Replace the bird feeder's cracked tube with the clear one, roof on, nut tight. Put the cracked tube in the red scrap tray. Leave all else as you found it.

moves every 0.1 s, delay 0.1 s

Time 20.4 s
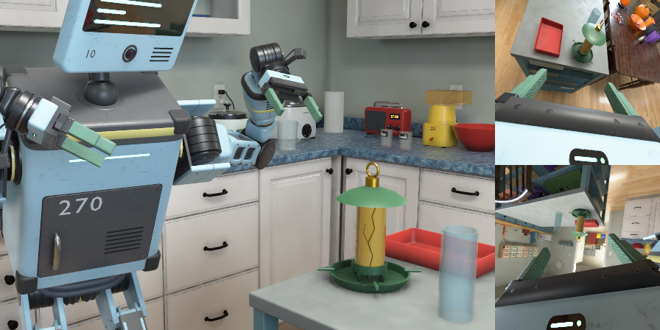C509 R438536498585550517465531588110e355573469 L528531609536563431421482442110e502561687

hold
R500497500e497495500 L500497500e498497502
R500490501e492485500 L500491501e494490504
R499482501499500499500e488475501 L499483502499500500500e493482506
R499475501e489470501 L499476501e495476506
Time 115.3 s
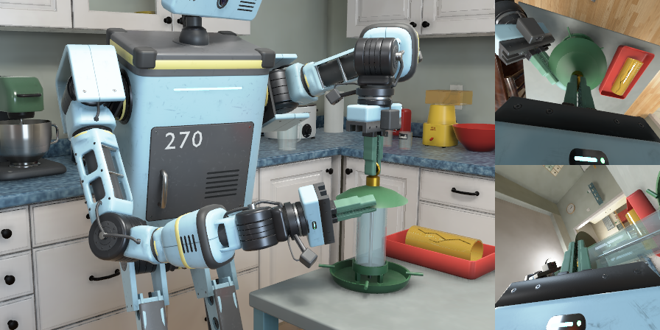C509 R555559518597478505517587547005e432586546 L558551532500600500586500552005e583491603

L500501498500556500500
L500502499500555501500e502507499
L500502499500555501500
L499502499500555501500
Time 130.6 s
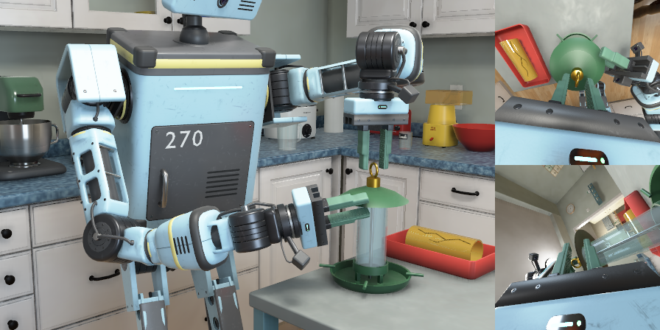C509 R549561517598478505517587547025e423588547 L558545533501600498404500473031e587498606

R459500494 L490483535481500493500
R463492490 L489491537479500493500
R466490486 L489496536479499494500
R467490484 L489495536479500494500
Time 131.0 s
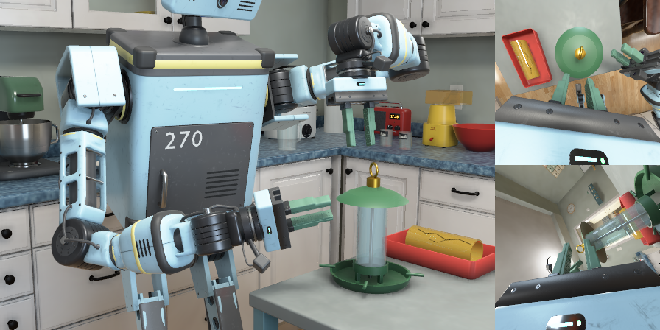C509 R531560513598479505517587547025e408589545 L552539548511594469404502473031e595497625

R471490487 L490495533482500494500
R478492491 L492497525487500495500e505498525
R487495494 L495498515493500497500e502497514
R495498497 L498500506497500499500
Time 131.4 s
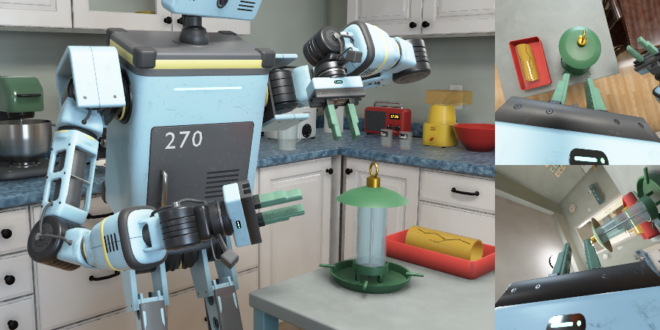C509 R520556508598478505517587547025e401588543 L548537560519582447404504472031e598497637

hold
hold
hold
hold
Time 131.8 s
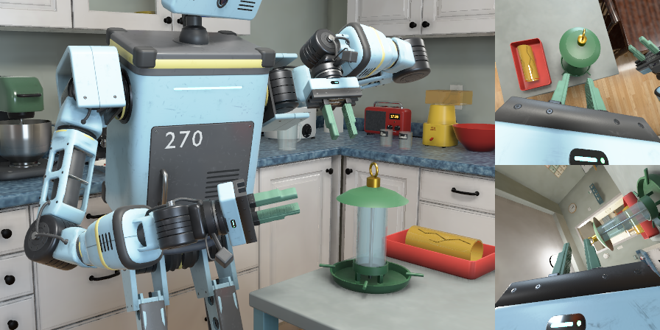C509 R519556508597478505517587547025e400588543 L548537561519582445404503472031e598497637

hold
hold
hold
hold
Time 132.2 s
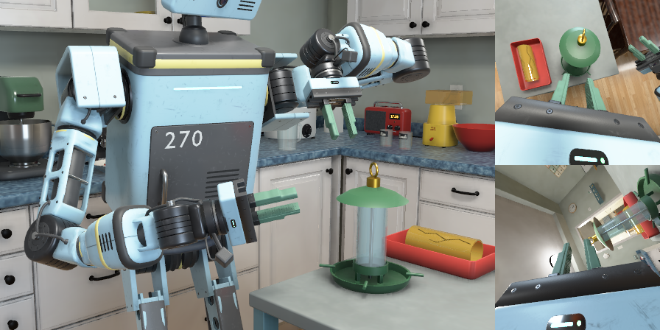C509 R519556508597478505517587547025e400588543 L548537561519582446404503472031e598497637

hold
hold
hold
hold
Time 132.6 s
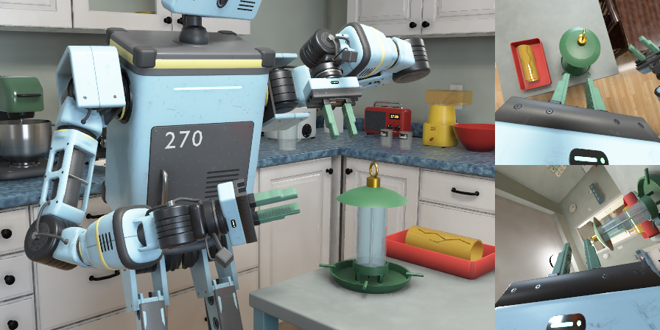C509 R519556508597478505517587547025e400588543 L548537561519582446404503472031e598497637

done
